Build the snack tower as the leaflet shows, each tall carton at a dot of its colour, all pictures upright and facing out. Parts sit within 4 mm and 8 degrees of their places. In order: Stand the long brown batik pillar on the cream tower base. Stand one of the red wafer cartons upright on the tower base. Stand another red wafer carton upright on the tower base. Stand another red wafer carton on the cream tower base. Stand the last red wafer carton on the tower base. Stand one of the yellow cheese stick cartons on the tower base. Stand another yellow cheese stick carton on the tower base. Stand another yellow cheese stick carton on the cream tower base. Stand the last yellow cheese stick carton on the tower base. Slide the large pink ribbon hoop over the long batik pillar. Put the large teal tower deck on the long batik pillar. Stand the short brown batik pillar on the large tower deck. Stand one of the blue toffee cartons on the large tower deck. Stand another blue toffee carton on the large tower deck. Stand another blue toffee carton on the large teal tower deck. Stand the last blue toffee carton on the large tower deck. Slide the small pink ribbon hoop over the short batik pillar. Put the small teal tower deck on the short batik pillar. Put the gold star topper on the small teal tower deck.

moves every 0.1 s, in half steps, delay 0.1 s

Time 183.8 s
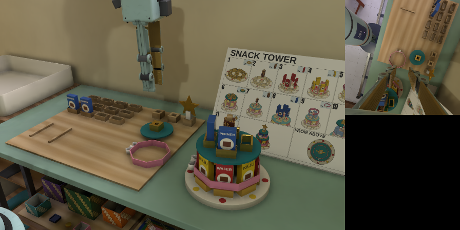C527 R483580463502600498534501594046e425420392

R412524578505506504495
R412524578505506504500
R413526581503506505500
R413526581505506507500
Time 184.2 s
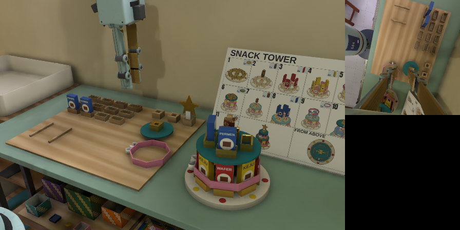C527 R466585479502600498538501592041e421422401

R414524579505506507497
R414524579505506504500
R413524581505506504500
R412526578505506504500
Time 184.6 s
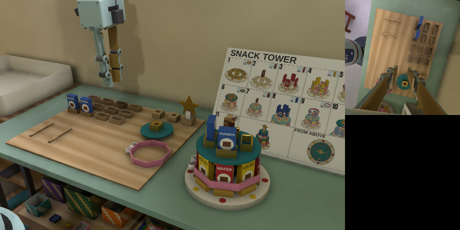C527 R449590495502600498542501591038e417425413

R415524578503506505500
R415528578503506505500
R421530575505506504497
R426538568505506504500
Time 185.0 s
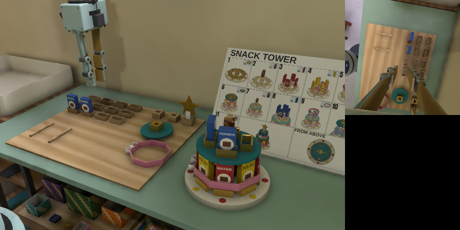C527 R432595511501600498546501589038e412430426

R434542562505506504500
R449552549
R463556532
R482550516503502503500
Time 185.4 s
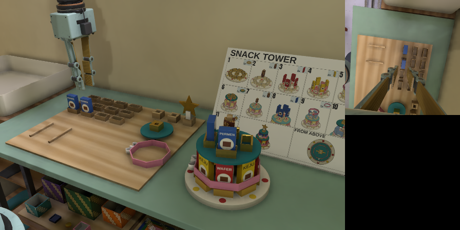C527 R419604522501600499549500587035e407436438

R492536506
R500516500503500503500
hold
hold
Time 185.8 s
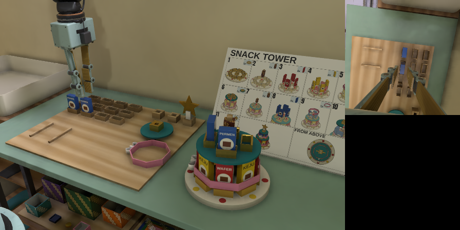C527 R418610524500600500549500587035e407439444

hold
R500508500
R500516500
R500526500
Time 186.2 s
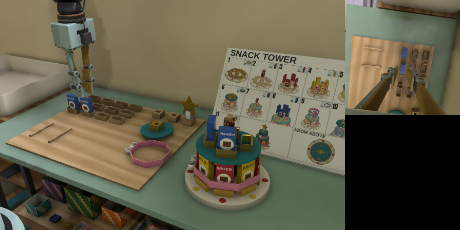C527 R418611524500600500549500587035e407439444

R500528500500498500486
R500524500
R500516500
hold
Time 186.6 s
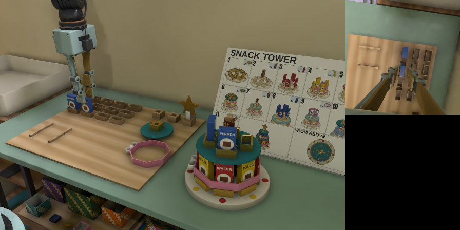C527 R418616524500600500549500587030e408441447

hold
hold
R500500500500500500492
hold
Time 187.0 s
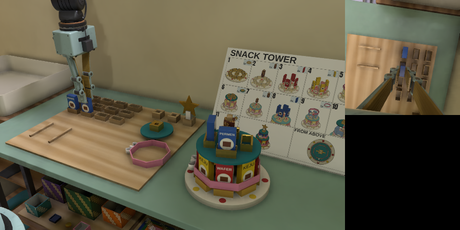C527 R418616524500600500549500587018e408441448

hold
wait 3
R500486500
R500468500
R500438497
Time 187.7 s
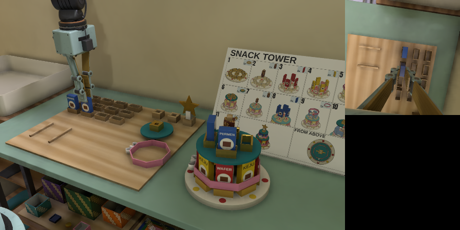C527 R418615524500600500549500587017e408441447

R501414498
R504394495500498500500
R513392490499494502500
R534406471497486500500
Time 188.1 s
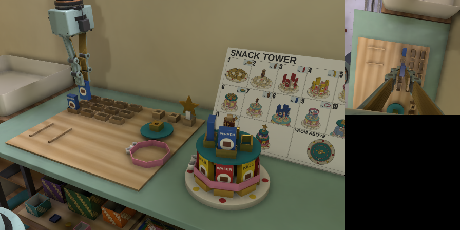C527 R419597523500600501548499588017e407434436

R558426455497476500500
R575448440497470500500
R584460432497466500500
R587472429497464497500
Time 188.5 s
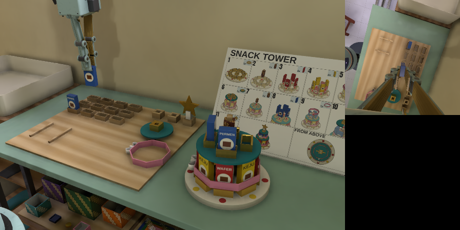C527 R430582513499600502532499595017e409428422

R588480427497464497500
R590482429497464495500
R591482427495464496500
R589482426495464496500
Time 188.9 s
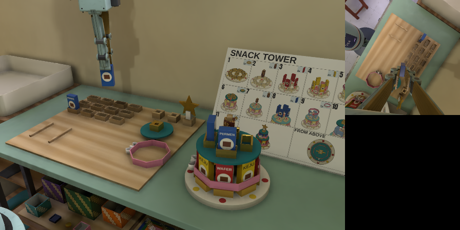C527 R448578499498600502506498600017e415424409

R591484427495464496500
R588484427497462495500
R588482427497462495500
R589482426497464495500
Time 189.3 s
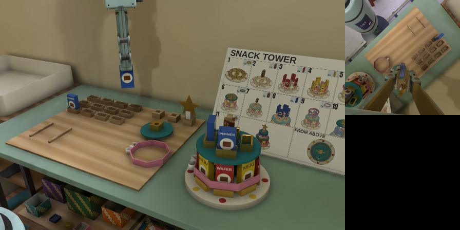C527 R466574484498600502480498598017e419421400

R591482427495464496500
R591484427495464496500
R590484429495462496500
R589482426497464495500
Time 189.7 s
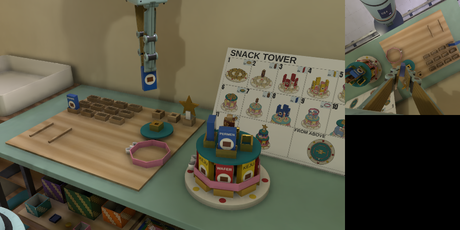C527 R484570469498600502455498589017e423420393

R588484427497464495500
R589484426497464495500
R589484426495462496500
R589482426495462496500
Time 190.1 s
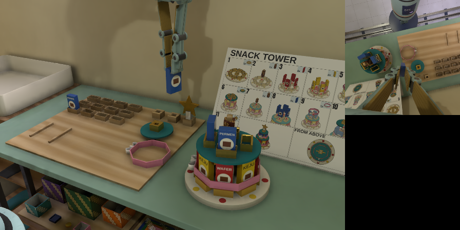C527 R502567454499600502433498574017e427420387

R590484429495464496500
R591484427495464496500
R591484427497464495500
R587490429497464495500
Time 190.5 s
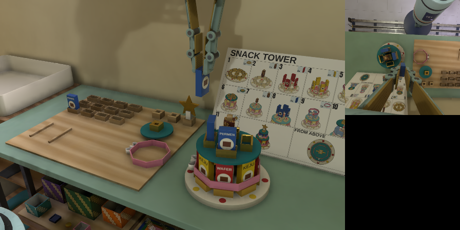C527 R520563440498600502416498554017e434421383

R582496432495466496500
R576506439495468496500
R569518445497472497500
R553534458498478496500
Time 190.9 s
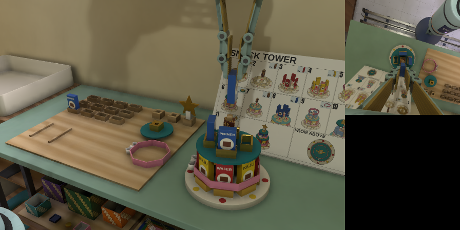C527 R536562426498600501406498533017e442422381

R538548469498486496500
R521558484495492496500
R508558494
R502558501
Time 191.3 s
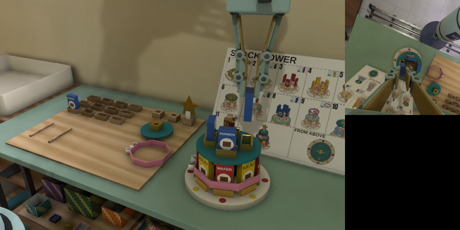C527 R543572421499600500403499524017e450425381

R500554500500500497500
R500544500
R498530499
R500514500
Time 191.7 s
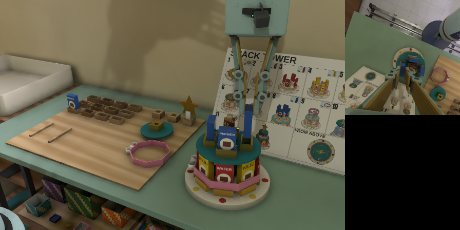C527 R543582421500600500403500524017e455427384

R500504500
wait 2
R499504502
R497508500503500500500
R497516500
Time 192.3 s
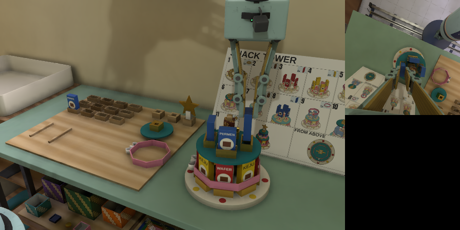C527 R543583421500600500403500524017e456428384

R498520499
R500524500
R500524500
R499520502
